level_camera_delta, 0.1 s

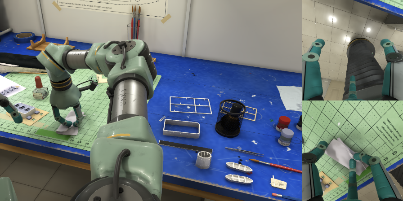R -238 566 725, 6 99 12, -5 12 -99, 48, tips 0 -75 147, 10 6 146, -8 5 147. L -353 376 449, 0 100 0, 87 0 50, 142, tips 0 82 147, 71 -41 147, -71 -41 147. Camera 584, 2 55 84, 100 -4 0

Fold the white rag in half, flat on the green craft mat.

R499500500499500492499i500500500m500500500 L500500500500500500500
